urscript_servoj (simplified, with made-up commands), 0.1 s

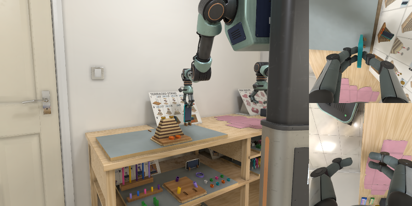R joints 4 -2 111 -2 -115 -31, 423 -230 191, 0 0 -100, 87 50 0, 35, tips 0 -26 130, 12 26 131, -12 25 131. L joints 34 -4 64 -3 -97 -153, 596 208 169, 1 0 -100, 91 42 1, 4, tips 0 10 145, 12 -11 146, -12 -12 146. Torso joints 870. Base. Camera -700 537 326, 99 -7 -10, -7 -100 -2
right: servoj([0.0646, -0.0350, 1.9409, -0.0388, -2.0038, -0.5336])
right: rq_move(185)
right: set_thumb([0.000, -0.026, 0.130])
right: set_index([0.012, 0.026, 0.131])
right: set_middle([-0.012, 0.025, 0.131])
left: servoj([0.5951, -0.0618, 1.1162, -0.0520, -1.7005, -2.6762])
left: rq_move(247)
left: set_thumb([0.000, 0.010, 0.145])
left: set_index([0.012, -0.011, 0.146])
left: set_middle([-0.012, -0.012, 0.146])
set_torso([0.870])
set_base([0.000, 0.000, 0.0000])

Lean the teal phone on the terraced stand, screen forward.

right: servoj([0.0632, -0.0354, 1.9431, -0.0394, -2.0040, -0.5339])
right: set_index([0.012, 0.025, 0.131])
left: servoj([0.4329, -0.0560, 1.3983, -0.0531, -1.8224, -2.6931])
left: rq_move(255)
left: set_thumb([0.000, -0.012, 0.133])
left: set_index([0.012, 0.007, 0.138])
left: set_middle([-0.012, 0.006, 0.138])
set_base([0.000, 0.000, -0.0001])
